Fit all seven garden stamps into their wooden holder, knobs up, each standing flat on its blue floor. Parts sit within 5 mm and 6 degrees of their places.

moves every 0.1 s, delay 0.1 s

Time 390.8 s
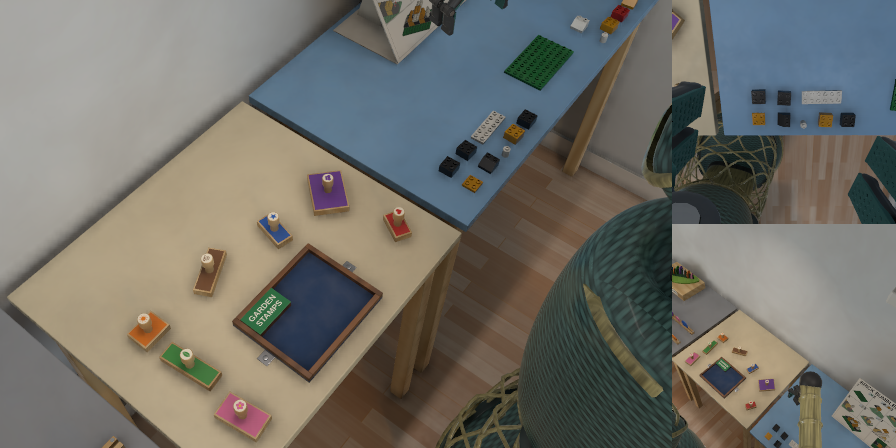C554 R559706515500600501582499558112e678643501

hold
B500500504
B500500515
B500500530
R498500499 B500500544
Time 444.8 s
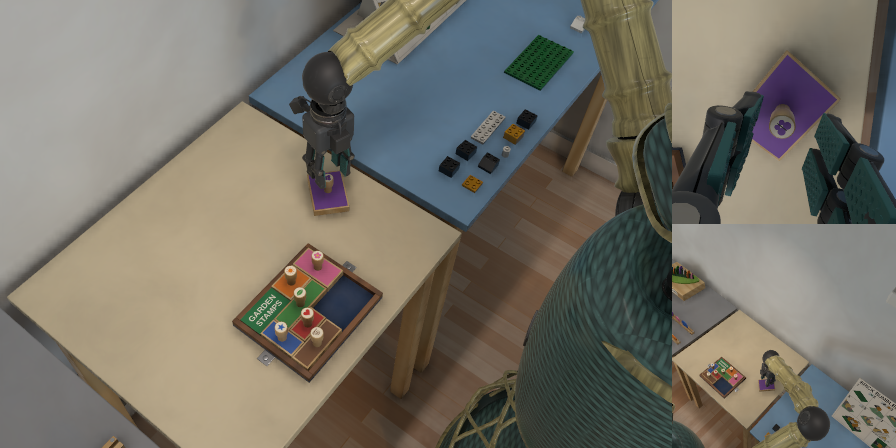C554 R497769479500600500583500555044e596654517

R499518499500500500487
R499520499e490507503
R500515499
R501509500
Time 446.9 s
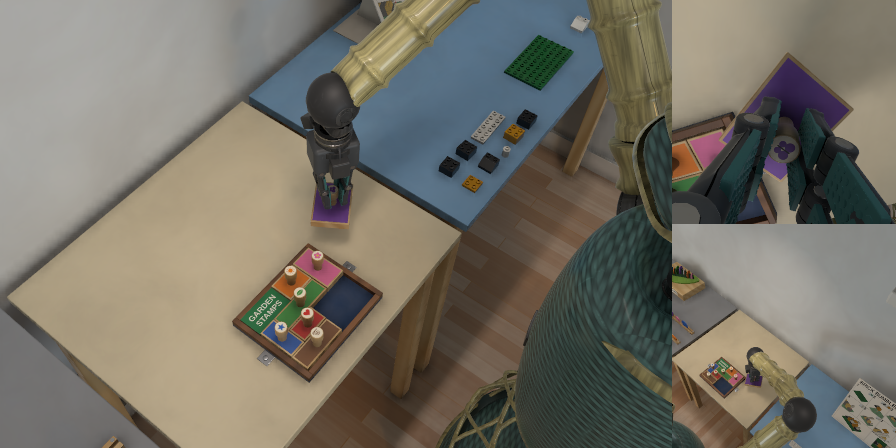C554 R499760457499600501596501526018e592641501

R506486446499518500500e494477457
R506490445499518500500e493479455
R506499444499518500500e489482452
R506509447500518500500e485486452
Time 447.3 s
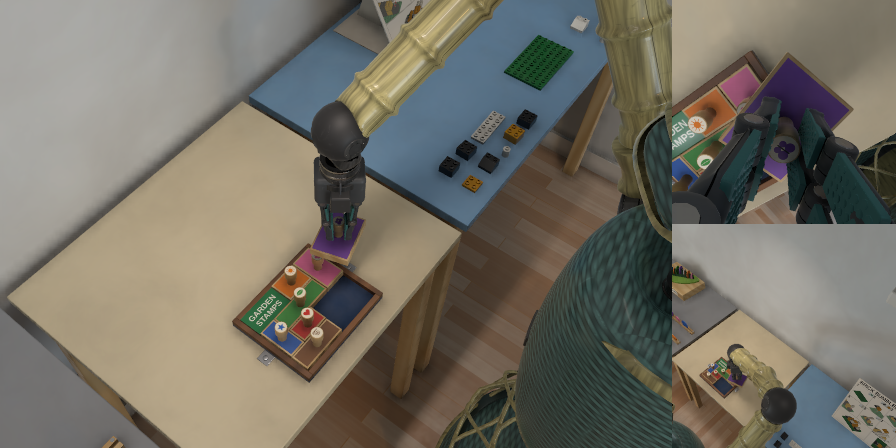C554 R502754433500600500600500499018e590631481

R505521461500516500500
R503529477499513500500
R501528490498508500500
R500522497
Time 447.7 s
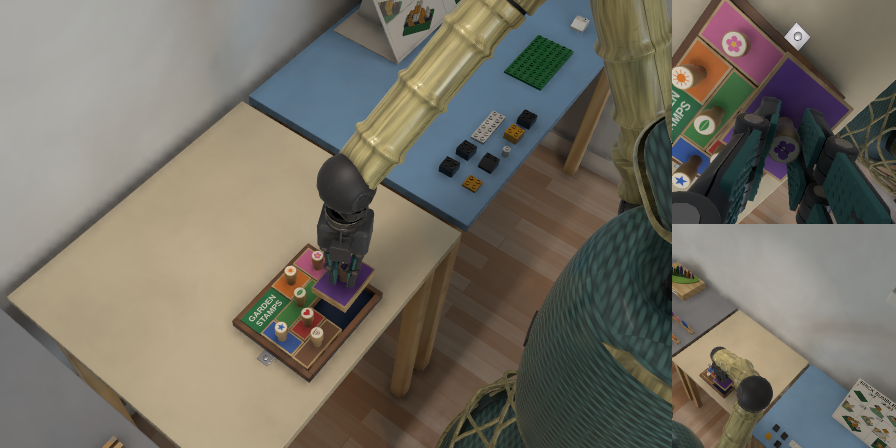C554 R503762416500600501597501476018e583627463

R500515500e490504498
R500510501e493503499
R500505500e497502500
Re499501500
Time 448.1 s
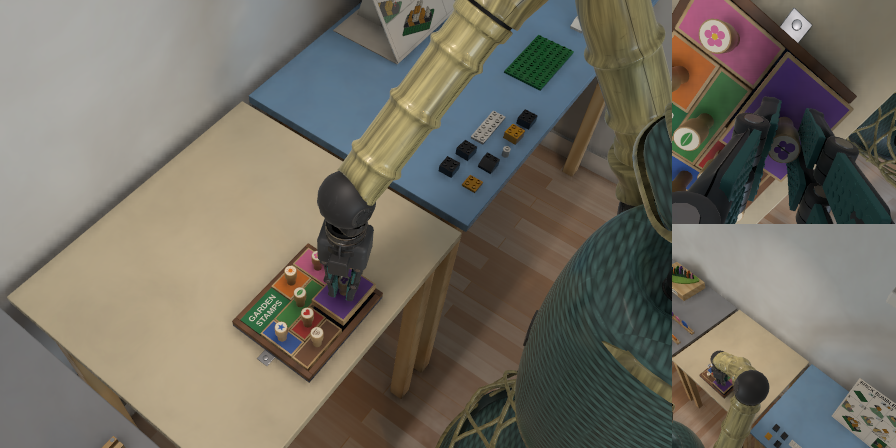C554 R503770416500600500596500473018e578629460

hold
hold
R500500500
R500502501
R500504501
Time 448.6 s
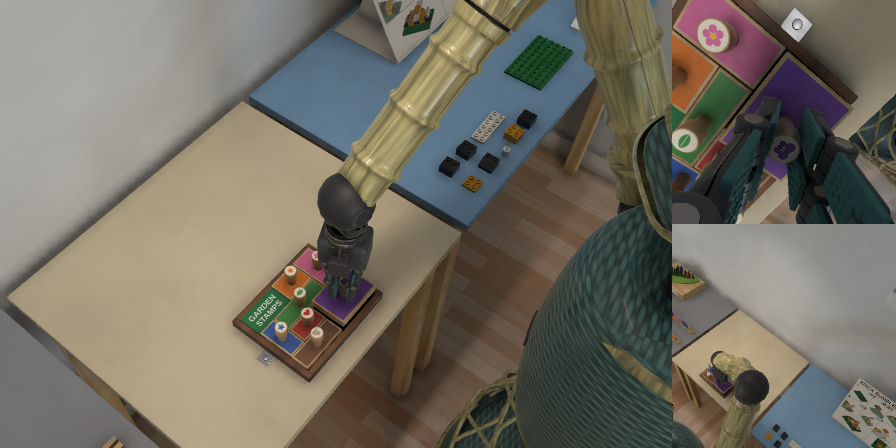C554 R503770416500600500596500473018e577629460

R500505500
R500505500
R500504500
R499504500
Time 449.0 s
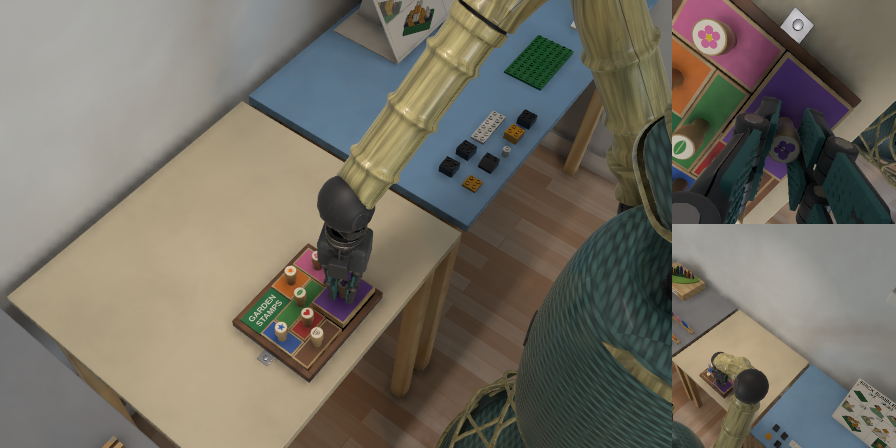C554 R503772416500600500596500473018e576629460

R499505499
R500505499
R500504500
R501504500e497501499
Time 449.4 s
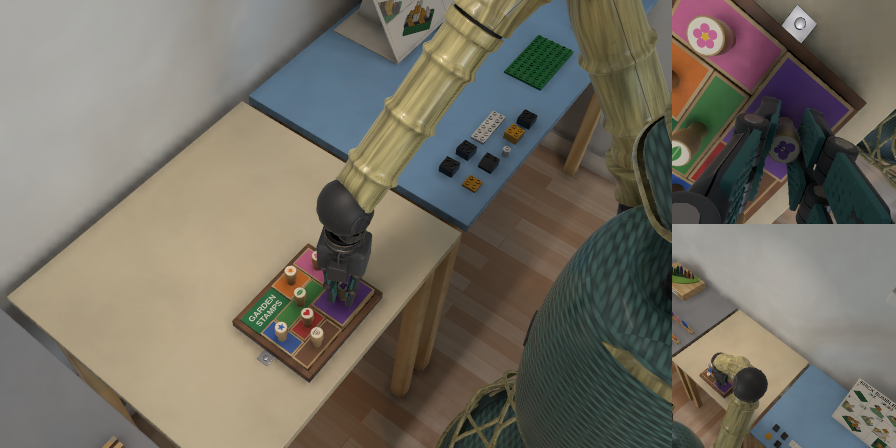C554 R503774416500600500596500473018e574630459

R501504500e497501499
R500503500e498501499
R500501500e499501500
R500501500e499501501
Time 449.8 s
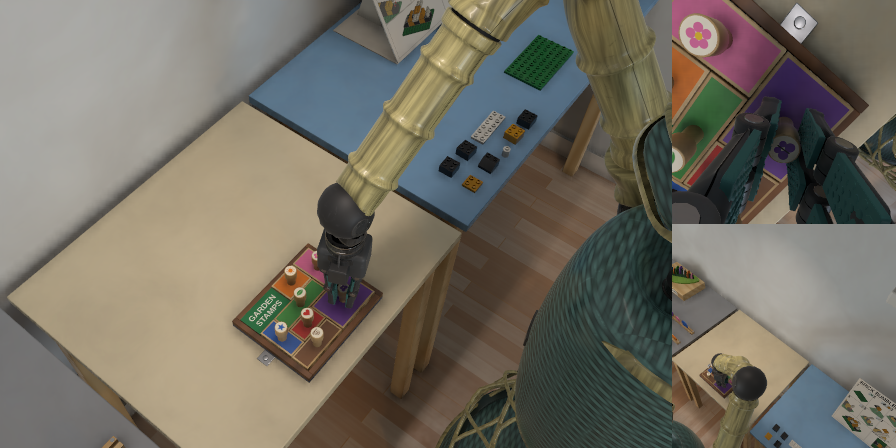C554 R503776416500600500596500473018e573630458

R500501500500501500500e499501501
Re499501501
R500501500500500500500
R500501500500500500510
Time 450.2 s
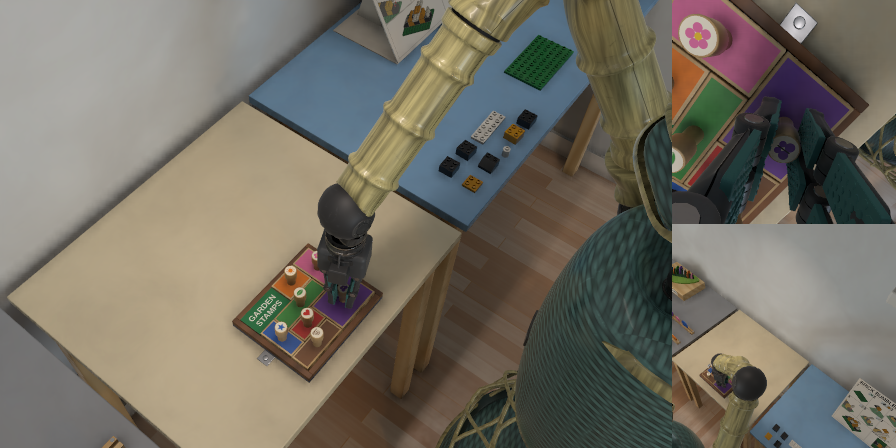C554 R503776416499600500596501473018e573630458

R500501500500500500509
hold
hold
hold
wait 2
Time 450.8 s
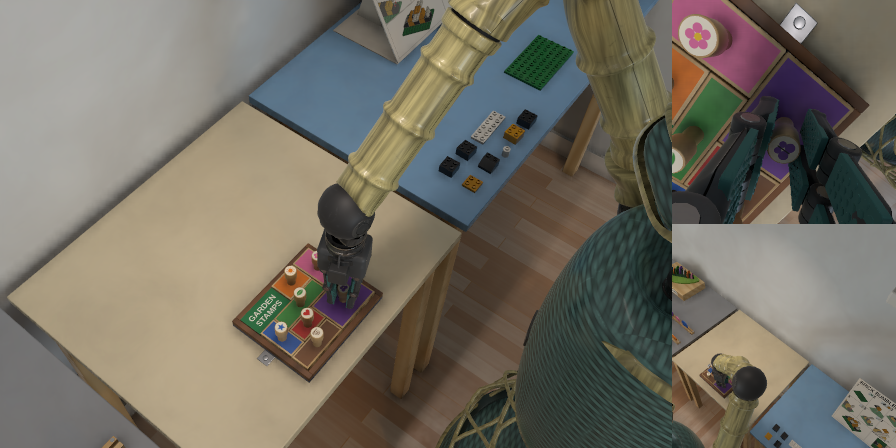C554 R503776416499600500596501473027e573630458

hold
R500498500
R500486500
R500471500e520492509
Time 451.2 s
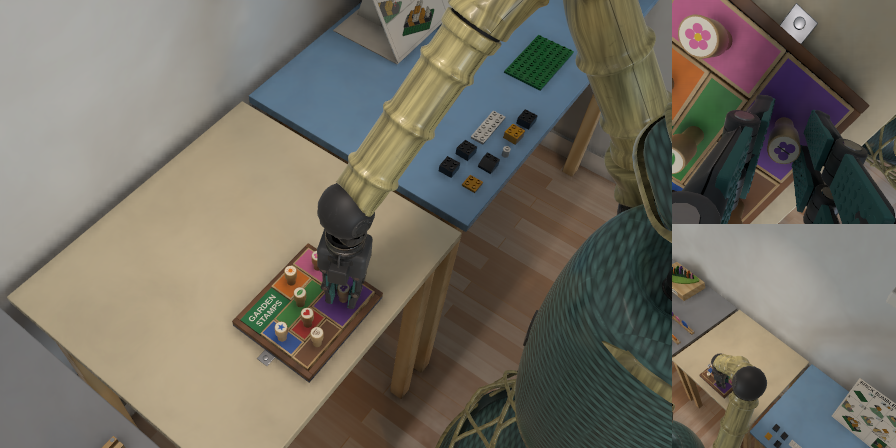C554 R503775416499600500596501473027e573630458

R502459499e528490512
R503454499e532489511
R506453498e533488509
R510455496500500500533e533489508
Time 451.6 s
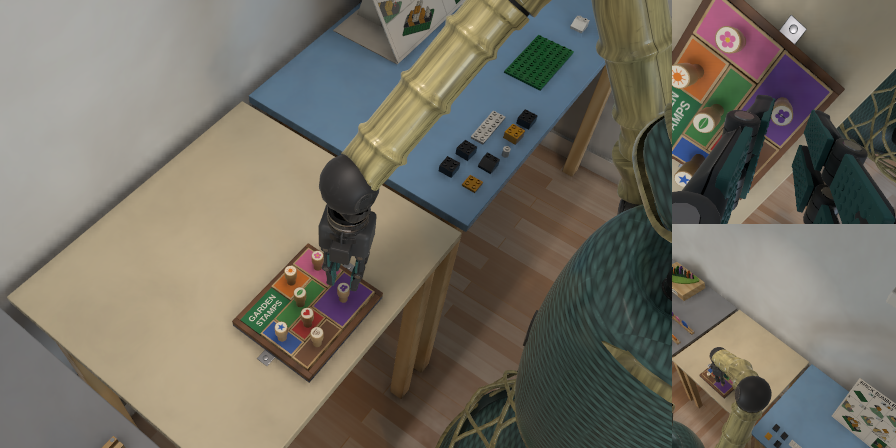C554 R504758416499600500596501473027e584626462

R512462496e528491506
R510472496e521494503
R506486497e511497501
hold
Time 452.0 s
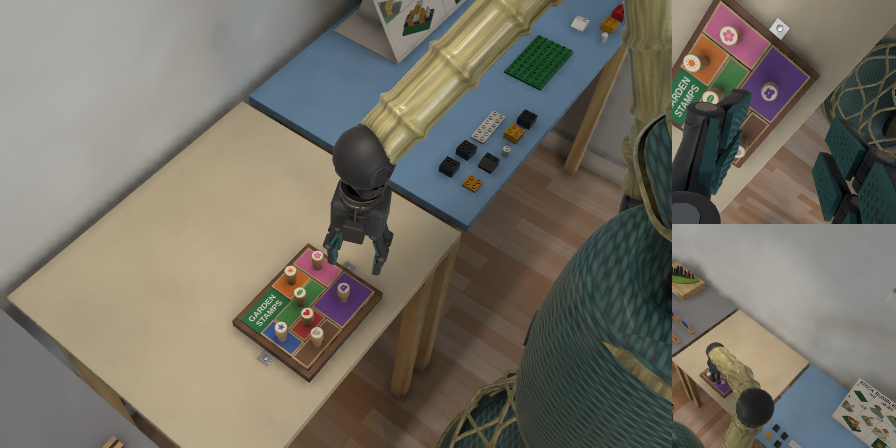C554 R509743414498600500596501473060e597622465

R500500500
hold
hold
hold
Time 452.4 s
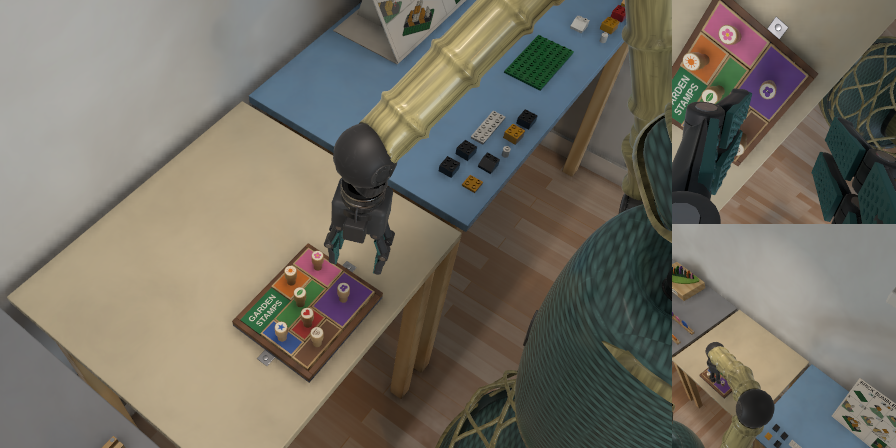C554 R509743414499600500596501473060e598622465

hold
hold
hold
hold
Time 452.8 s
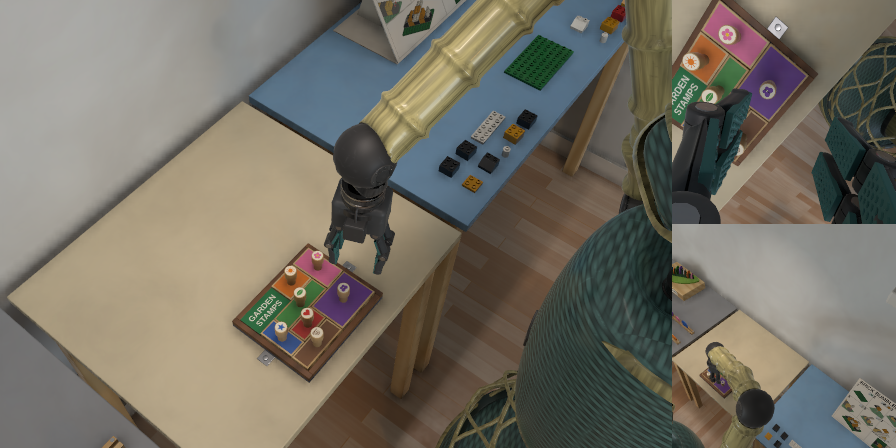C554 R509743414499600500596501473060e598622465

hold
hold
hold
hold
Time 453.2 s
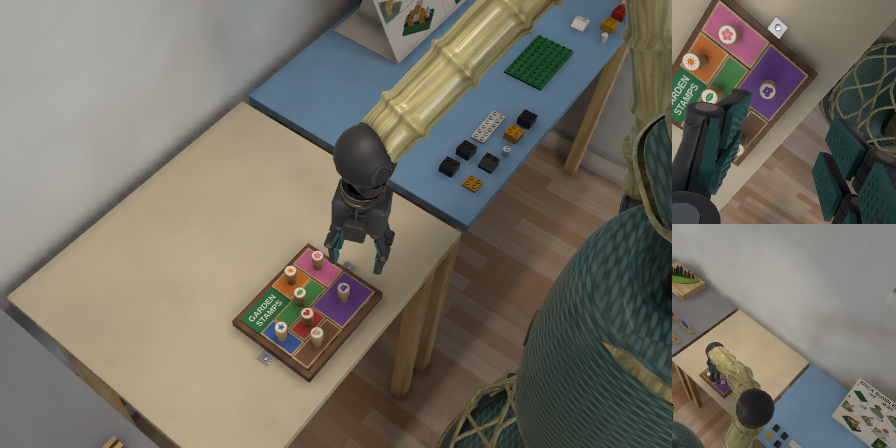C554 R509743414499600500596501473060e598622465

done
